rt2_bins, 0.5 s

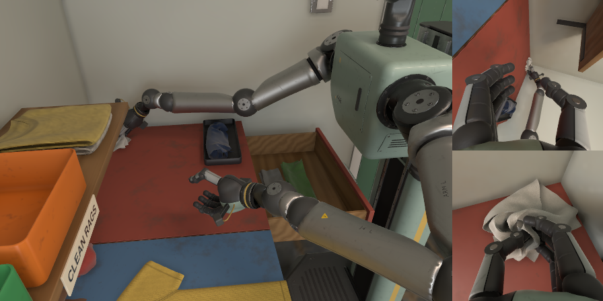R 879 -424 840, 71 -16 -69, -21 -98 0, 0, tips 0 -3 141, 23 2 143, 0 14 147, -23 2 143. L 549 122 962, 75 -58 -30, 30 -11 95, 44, tips 0 32 145, 23 -30 147, 0 -30 147, -23 -30 147. Base. Camera 523 793 1511, -6 -84 -54, -100 9 -3

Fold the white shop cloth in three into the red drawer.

0 114 134 166 125 113 132 255 128 128 128 128 128 128 128 128 128 128 128 128 128 128 128 128 128 128 165 128 128 128 128 128 128 128 128 128 128 128 128 128 128 128
